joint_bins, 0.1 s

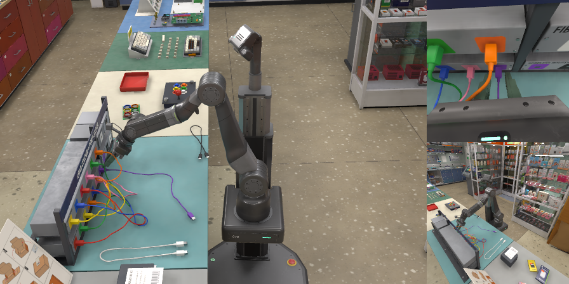R joints 90 28 84 12 28 -17, 21 -613 96, 10 -64 -76, -99 -16 0, 28. Torso joints 315. Base. Camera 1596 -13 1228, -83 -8 -54, -8 100 -3

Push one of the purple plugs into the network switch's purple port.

134 121 124 144 148 99 64 128 128 128 128
